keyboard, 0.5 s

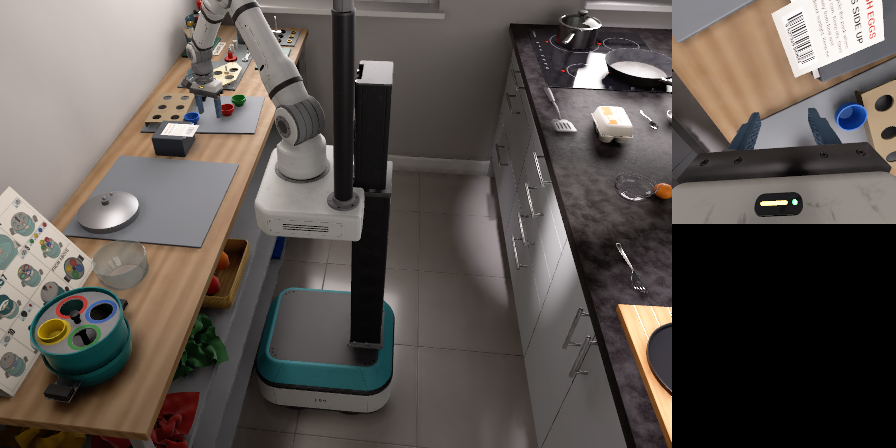R -458 999 1758, 0 100 -3, -91 1 42, 65. Base. Camera 1106, -1 66 75, 100 1 0

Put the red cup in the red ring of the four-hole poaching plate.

> d20 f25 w127 i1 q3
